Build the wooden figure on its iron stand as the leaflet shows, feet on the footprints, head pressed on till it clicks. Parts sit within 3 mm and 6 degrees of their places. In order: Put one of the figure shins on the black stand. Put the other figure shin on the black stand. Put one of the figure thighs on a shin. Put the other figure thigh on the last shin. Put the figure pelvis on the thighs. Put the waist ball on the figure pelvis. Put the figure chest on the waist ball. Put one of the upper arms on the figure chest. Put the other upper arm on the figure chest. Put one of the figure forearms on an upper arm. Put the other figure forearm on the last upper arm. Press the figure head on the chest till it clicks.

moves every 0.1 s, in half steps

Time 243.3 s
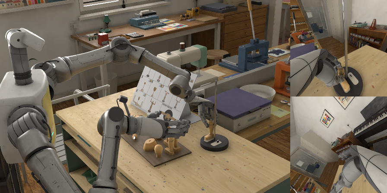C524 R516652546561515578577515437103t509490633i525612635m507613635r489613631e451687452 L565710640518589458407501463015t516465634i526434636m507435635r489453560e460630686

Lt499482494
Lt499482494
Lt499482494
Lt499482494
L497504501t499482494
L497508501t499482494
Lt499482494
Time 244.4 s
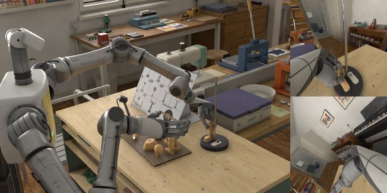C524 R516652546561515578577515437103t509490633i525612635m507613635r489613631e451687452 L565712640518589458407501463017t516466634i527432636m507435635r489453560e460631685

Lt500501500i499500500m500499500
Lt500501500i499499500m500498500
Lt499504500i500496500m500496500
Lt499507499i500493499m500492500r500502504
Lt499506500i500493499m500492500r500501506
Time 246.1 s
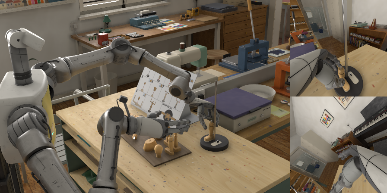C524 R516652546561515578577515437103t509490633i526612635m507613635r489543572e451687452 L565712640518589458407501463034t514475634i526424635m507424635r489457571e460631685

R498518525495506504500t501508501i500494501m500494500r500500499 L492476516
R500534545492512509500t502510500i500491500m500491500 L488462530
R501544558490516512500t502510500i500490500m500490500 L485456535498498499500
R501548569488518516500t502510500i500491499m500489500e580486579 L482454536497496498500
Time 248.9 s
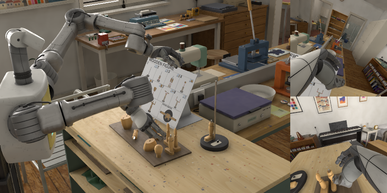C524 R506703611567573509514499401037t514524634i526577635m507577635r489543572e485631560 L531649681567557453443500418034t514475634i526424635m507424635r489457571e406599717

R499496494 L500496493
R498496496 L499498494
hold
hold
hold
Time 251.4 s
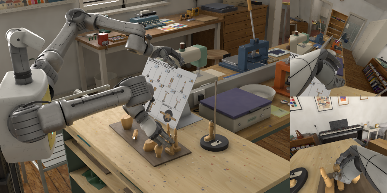C524 R516714612567573508513499401016t516534634i526566636m507567635r489543569e483633565 L531649681567557453443500418034t514475634i526424635m507424635r489457571e406599717

Rt501513496i499493498m500493497r500500497
Rt501513496r500500497
Rt501513496i498492497r500500497
Rt501513496r500501497
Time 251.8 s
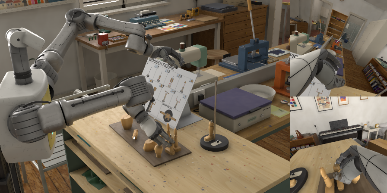C524 R516714612567573508513499401016t516534634i526566635m507567635r489543565e483633565 L531649681567557453443500418034t514475634i526424635m507424635r489457571e406599717

R497494498t501514496r500501497
R497474498t501514496r500501497
R499452497500496500500t501514496
R499436497500490500500t501515496r500501498
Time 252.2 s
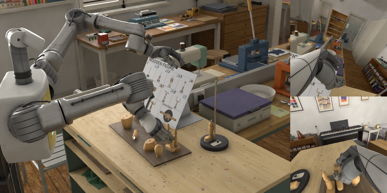C524 R516708612567573510515499401016t516534634i526565635m507567635r489545562e483629564 L531649681567557453443500418034t514475634i526424635m507424635r489457571e406599717

R501426498500484500500t501515496
R505416496500476500500t501515496r500502499
R505406496500468500500t501516495i499492498m499492498
R505402496498464499500t501517494i499491497m499492497
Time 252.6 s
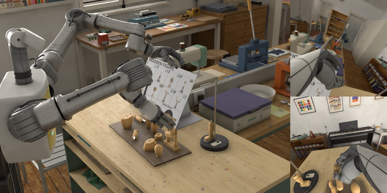C524 R517690612564573522534499406016t516534634i526566635m507567635r489547560e483614556 L531649681567557453443500418034t514475634i526424635m507424635r489457571e406599717

R505402496498462499500t501519494i498490497m500491497
R509402496500462500500t501518494
R513404499500462500500t501518494
R517410499498462499500t501518494
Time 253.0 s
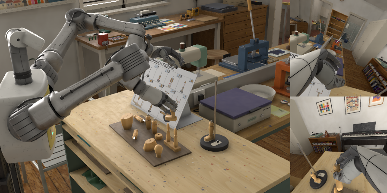C524 R519670613555574539559498419015t516534634i526565635m507567635r489547560e482598542 L531649681567557453443500418034t514475634i526424635m507424635r489457571e406599717

R525414502498462499500t501518494
R534418503500462500500t501518494
R542422505500462500500t501518494
R551430506500462500500t501518494
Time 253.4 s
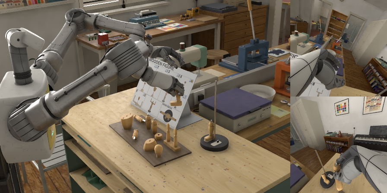C524 R526654615543574551579497438015t516534634i526565635m507567635r489547560e480589527 L531649681567557453443500418034t514475634i526424635m507424635r489457571e406599717

R558434509500460500500t501518494
R569438511502460501500t501518494
R575442512502460501500t501518494
R583448515502462501500t501518494
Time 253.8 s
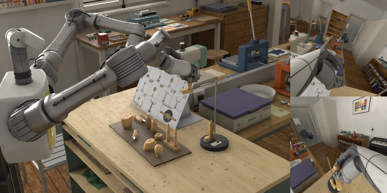C524 R540642619526575561593498463015t516534634i526565636m507567635r489547560e481591515 L531649681567557453443500418034t514475634i526424635m507424635r489457571e406599717

R591452517500462500500t501518494
R594456520501462498500t501518494
R597458519503460499500t501518494
R597460519503462499500t501518494m499491496
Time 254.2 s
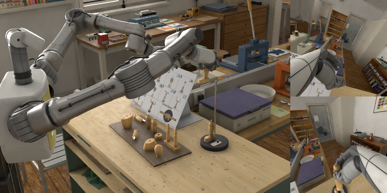C524 R559632624507576564600498491015t516534634i526565636m507567635r489547560e486602517 L531649681567557453443500418034t514475634i526424635m507424635r489457571e406599717

R591466517504466498500t501518494
R567490514506474499500t501518494
R541510507506484499500t501518494
R518512502503492499500t501518494
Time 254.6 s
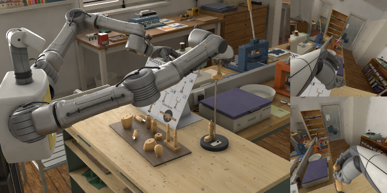C524 R572630627496576565600498508015t516534634i525565636m507566635r489547560e490614528 L531649681567557453443500418034t514475634i526424635m507424635r489457571e406599717

Rt501518494
R497500498t501518494
Rt501518494
Rt500518494
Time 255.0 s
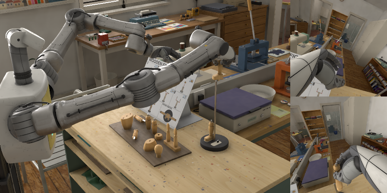C524 R572631627496575565600498509015t516534634i525565636m507566635r489547560e490616529 L531649681567557453443500418034t514475634i526424635m507424635r489457571e406599717

Rt500518494
R497500498t500518494
Rt500518494
Rt500518494
R495498497t500518494
Rt500518494
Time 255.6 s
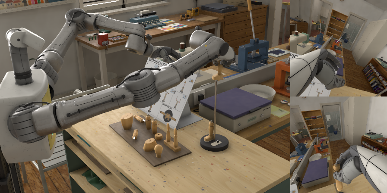C524 R572631627496575566600498509015t516534634i525565635m507566635r489547560e490616529 L531649681567557453443500418034t514475634i526424635m507424635r489457571e406599717

Rt500518494
R498502496497500498500t500518494
R497508498490500496500t500518494
R496526500489500495500t500518494
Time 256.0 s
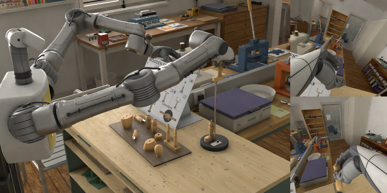C524 R572633627497578562600497509015t516534634i525565635m507566635r489547560e490615530 L531649681567557453443500418034t514475634i526424635m507424635r489457571e406599717

R496552500t500518494
R498578496t500518494
R499590494t500518494
R496590495t500518494
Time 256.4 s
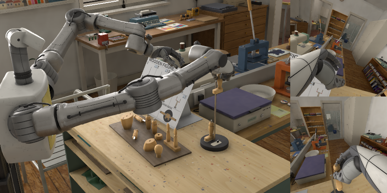C524 R572649627498579561600496509015t516534634i525565636m507566635r489547560e492621527 L531649681567557453443500418034t514475634i526424635m507424635r489457571e406599717

R495592497t500518494
R495592497t499518494
R497590498t499518494
R497590498t499518494
